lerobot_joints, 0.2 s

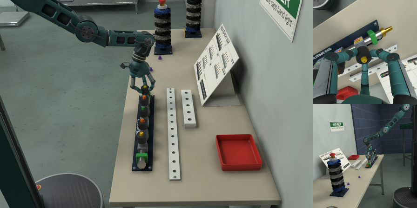R joints 4 42 36 -7 -104 -13, 565 -39 110, 22 3 -98, 96 17 22, 34, tips 0 -29 152, 20 11 152, -20 12 152. Torso joints 839. Base. Camera 143 -1209 895, 31 75 -58, 92 -40 -3
{"j1.pos": 3.8, "j2.pos": 41.9, "j3.pos": 35.7, "j4.pos": -6.9, "j5.pos": -103.9, "j6.pos": -13.5, "grip.pos": 23, "thumb_x.pos": 0.0, "thumb_y.pos": -29.4, "thumb_z.pos": 151.6, "index_x.pos": 19.6, "index_y.pos": 11.3, "index_z.pos": 151.9, "middle_x.pos": -20.0, "middle_y.pos": 11.6, "middle_z.pos": 152.1, "t1.pos": 838.6, "forward.pos": 0.0, "left.pos": 0.0, "turn_left.pos": 0.0}

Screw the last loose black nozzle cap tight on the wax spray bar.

{"j1.pos": 5.3, "j2.pos": 41.5, "j3.pos": 36.4, "j4.pos": 7.0, "j5.pos": -104.5, "j6.pos": 14.9, "grip.pos": 13, "thumb_x.pos": 0.0, "thumb_y.pos": -19.0, "thumb_z.pos": 147.9, "index_x.pos": 6.0, "index_y.pos": 3.2, "index_z.pos": 144.9, "middle_x.pos": -6.0, "middle_y.pos": 3.5, "middle_z.pos": 145.1, "t1.pos": 838.7, "forward.pos": 0.0, "left.pos": 0.0, "turn_left.pos": 0.0}
